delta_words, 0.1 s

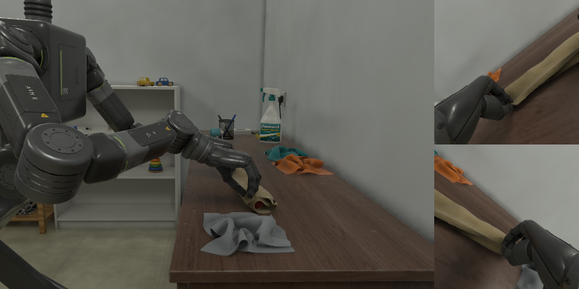R 72 267 815, 35 94 4, 93 -35 11, 0, tips 16 42 122, 20 56 125, 4 56 124, -13 52 122, -28 54 109. L 39 284 1049, 35 94 4, -93 35 -10, 0, tips 14 -37 125, 22 -50 125, 4 -50 125, -12 -47 122, -27 -49 110. Base. Camera 1108, 0 18 98, 100 -1 0

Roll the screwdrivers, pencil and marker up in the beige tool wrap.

R left 1 down 1 tipaway 0t501513495i500491497m500496498r500500500l500501500 L left 1 down 1 tipleft 1t504477491i498513495m500507497r500500500l500499500 B500500500
